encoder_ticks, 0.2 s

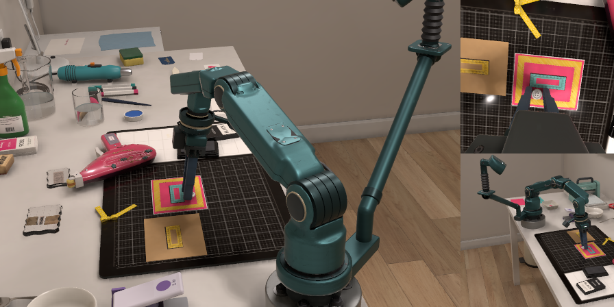R joints 21 59 51 10 67 -70, 381 -151 785, 12 12 -98, 71 -71 0, 21. Camera -383 700 1442, 54 -71 -45, -80 -59 -3
2290,2715,2628,2162,2806,1250,21

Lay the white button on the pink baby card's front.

2290,2719,2630,2163,2800,1249,20
